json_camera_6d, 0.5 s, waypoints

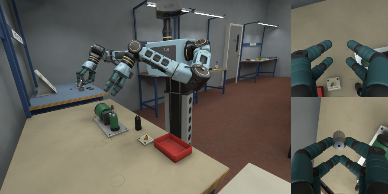R -379 -90 864, -38 92 -13, 52 33 79, 17, tips 18 -17 131, 19 16 131, -19 5 127, -19 -6 127. L -156 -28 632, -50 86 -10, -38 -12 92, 25, tips 19 21 131, 19 -21 131, -19 -21 131, -19 21 131. Base. Camera 399, -6 -96 -27
{"right": {"position": [-0.379, -0.090, 0.864], "rotation": [-0.768, -0.234, 0.596, 0.516, 0.326, 0.792], "gripper": 0.017, "thumb": [0.018, -0.017, 0.131], "index": [0.019, 0.016, 0.131], "middle": [-0.019, 0.005, 0.127], "ring": [-0.019, -0.006, 0.127]}, "left": {"position": [-0.156, -0.028, 0.632], "rotation": [-0.776, -0.499, -0.385, -0.380, -0.117, 0.917], "gripper": 0.025, "thumb": [0.019, 0.021, 0.131], "index": [0.019, -0.021, 0.131], "middle": [-0.019, -0.021, 0.131], "ring": [-0.019, 0.021, 0.131]}, "base": [0.000, 0.000, 0.000]}

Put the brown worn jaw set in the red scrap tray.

{"right": {"position": [-0.378, -0.090, 0.863], "rotation": [-0.768, -0.235, 0.596, 0.515, 0.326, 0.793], "gripper": 0.002, "thumb": [0.018, -0.003, 0.125], "index": [0.020, -0.009, 0.118], "middle": [-0.019, -0.006, 0.121], "ring": [-0.019, 0.006, 0.122]}, "left": {"position": [-0.196, 0.001, 0.753], "rotation": [-0.827, -0.448, -0.338, -0.249, -0.248, 0.936], "gripper": 0.026, "thumb": [0.019, 0.021, 0.131], "index": [0.019, -0.021, 0.131], "middle": [-0.019, -0.021, 0.131], "ring": [-0.019, 0.021, 0.131]}, "base": [0.000, 0.000, 0.000]}
